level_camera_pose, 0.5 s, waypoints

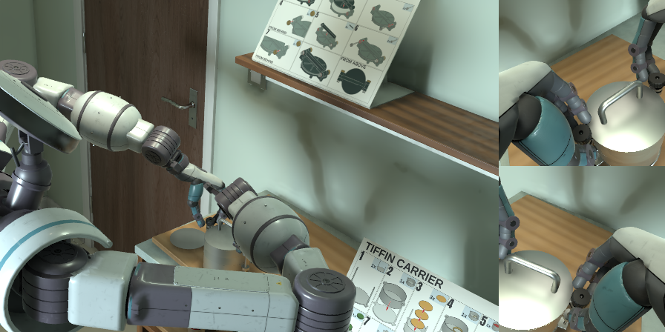R 64 1084 1607, -16 97 16, 73 1 68, 26, tips 22 38 152, 34 85 154, 9 83 154. L -41 1083 1724, 11 96 -24, -89 -1 -46, 30, tips 23 -34 153, 34 -85 154, 9 -85 154. Base. Camera 2075, 3 47 88, 100 -7 0
R516771652484597516573501568026t500500500i500500500m500500500 L490771681511596476411499454030t500500500i500500500m500500500 B500500500

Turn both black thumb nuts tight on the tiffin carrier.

R516771652475597503518501598029t499498501i500497500m500500501 L490771680525597493475499403029t498500501i500503500m500503501
